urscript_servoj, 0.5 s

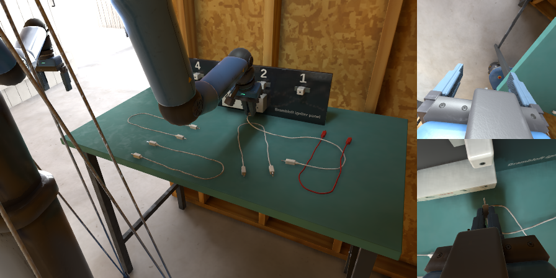R joints 18 8 88 0 -75 1, 548 -365 57, 35 -12 -93, -31 -95 0, 11. L joints 22 27 77 0 -104 -22, 557 407 131, 0 0 -100, 0 -100 0, 94. Torso joints 804. Base. Camera -411 -448 546, 82 21 -53, 21 -98 -7
servoj([0.3055, 0.1443, 1.5443, -0.0058, -1.3095, 0.0098]) # right
rq_move(226) # right
servoj([0.3820, 0.4707, 1.3515, -0.0002, -1.8225, -0.3821]) # left
rq_move(0) # left
set_torso([0.804])
set_base([0.000, 0.000, 0.0000])

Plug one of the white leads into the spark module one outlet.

servoj([0.2458, 0.1816, 1.4934, -0.0272, -1.2963, 0.0707]) # right
rq_move(255) # right
servoj([0.3821, 0.4698, 1.3535, -0.0001, -1.8233, -0.3820]) # left
